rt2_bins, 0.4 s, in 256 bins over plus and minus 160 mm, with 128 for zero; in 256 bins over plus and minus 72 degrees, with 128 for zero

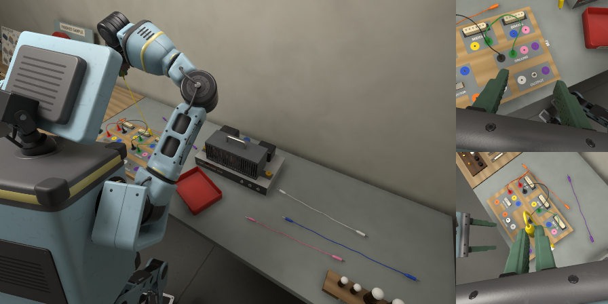R 486 -1 477, 39 41 -83, 71 -71 -1, 9. L 411 137 268, 33 -47 -82, -82 -58 0, 60. Base. Camera -243 -540 864, 70 14 -70, 19 -98 -1

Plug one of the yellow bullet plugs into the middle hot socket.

0 128 128 128 128 128 128 255 128 128 128 128 128 128 116 140 170 128
